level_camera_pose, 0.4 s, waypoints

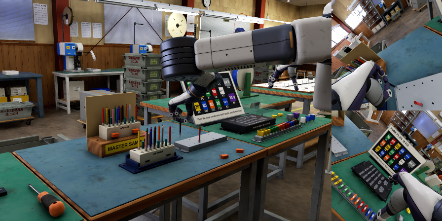R 547 164 1380, 0 100 0, -80 0 59, 96, tips 15 -12 123, 21 106 124, 4 106 125, -13 107 122, -28 104 102. L 56 278 1104, -7 100 5, 83 8 -55, 0, tips 18 -37 105, 19 -53 107, 7 -44 68, -9 -40 60, -21 -39 54. Base. Camera 372, 0 20 98, 100 -2 0
R637541595500600500420500559096t500500500i500500500m500500500r500500500l500500500 L514569526493600505583508445000t500500500i500500500m500500500r500500500l500500500 B500500500

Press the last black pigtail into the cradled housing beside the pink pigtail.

L510549520493600504583508445000t502486492i503513492m500500497r500499497l500499498
